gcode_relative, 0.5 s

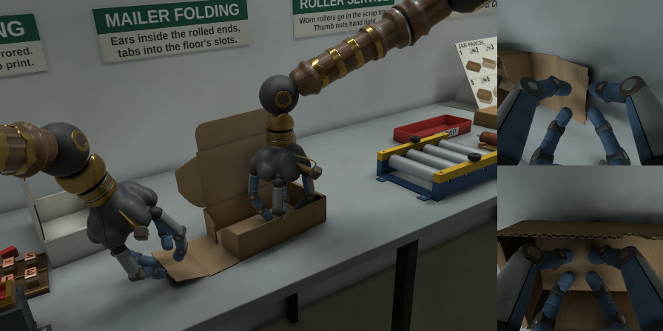R 613 -60 822, 4 1 -100, 59 81 3, 35, tips 0 -28 179, 28 3 179, 0 26 179, -26 0 179. L 565 237 848, 7 -43 -90, -80 52 -31, 43, tips 0 32 179, 31 0 179, 0 -32 179, -31 0 179. Base. Camera -94 362 1283, 83 -41 -38, -47 -88 -8

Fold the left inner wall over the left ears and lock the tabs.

T1 G91 G1 X0.0 Y0.0 Z0.0 A0.0 B0.0 C0.0 S34.5
T1 M100 (thumb) 0.0 1.9 -0.2
T1 M100 (index) -0.9 -1.0 0.0
T2 G91 G1 X10.9 Y0.6 Z-16.8 A-0.1 B0.0 C-1.5 S43.3
